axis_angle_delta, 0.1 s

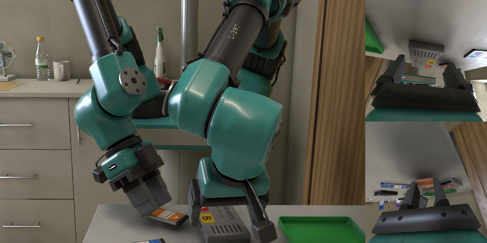R 612 -56 34, 28 50 -82, -88 48 0, 33. L 672 61 50, -49 -10 -86, 18 -98 1, 87. Camera 1297 6 345, -97 -2 -23, -2 100 1

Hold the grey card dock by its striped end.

right position: -1.1 -1.4 2.3; rotation: 0.00 0.00 1.00 5.5; gripper: 0.1
left position: -0.9 0.3 -1.5; rotation: 0.69 0.21 0.69 0.2; gripper: 8.7
